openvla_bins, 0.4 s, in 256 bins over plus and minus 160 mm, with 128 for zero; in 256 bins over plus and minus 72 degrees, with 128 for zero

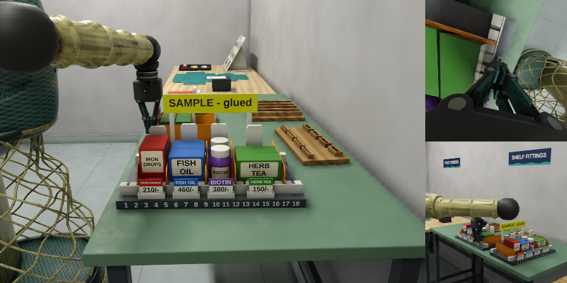R -192 -47 1105, 1 94 33, -100 2 -3, 2. Base. Camera 384, -1 -94 -33

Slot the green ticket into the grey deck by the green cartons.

128 128 128 128 128 128 30 128 128 128
